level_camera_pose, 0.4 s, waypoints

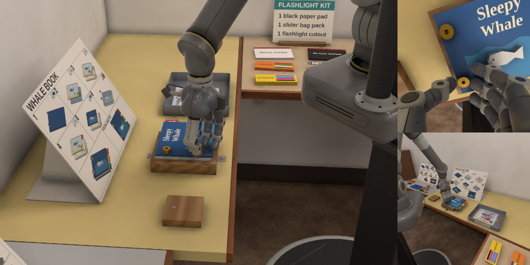R -2 725 1131, 0 100 0, 42 0 91, 23, tips 0 -24 175, 30 22 178, 0 22 178, -30 22 178. Base. Camera 804, -1 52 85, 100 1 0
R500681533500600500542500591023t500500500i500500500m500500500r500500500 B500500500

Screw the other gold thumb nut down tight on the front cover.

R499681533500600500451500587024i500501500m500499500
